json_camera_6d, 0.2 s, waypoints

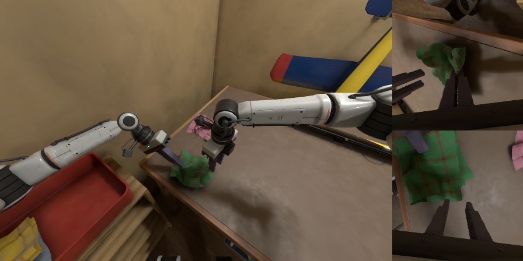R 78 138 527, 0 70 71, 69 -51 51, 37. L -70 140 551, 62 66 43, -74 32 59, 3. Base. Head 0 45. Camera 1310, 0 -71 -71
{"right": {"position": [0.078, 0.138, 0.527], "rotation": [-0.720, -0.494, 0.488, 0.694, -0.511, 0.507], "gripper": 0.037}, "left": {"position": [-0.070, 0.140, 0.551], "rotation": [-0.253, 0.685, -0.683, -0.742, 0.316, 0.592], "gripper": 0.003}, "base": [0.000, 0.000, 0.000], "head": [0.002, 0.786]}

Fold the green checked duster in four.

{"right": {"position": [0.072, 0.149, 0.532], "rotation": [-0.814, -0.414, 0.407, 0.580, -0.578, 0.574], "gripper": 0.034}, "left": {"position": [-0.070, 0.140, 0.551], "rotation": [-0.254, 0.686, -0.682, -0.741, 0.315, 0.593], "gripper": 0.000}, "base": [0.000, 0.000, 0.000], "head": [0.005, 0.785]}
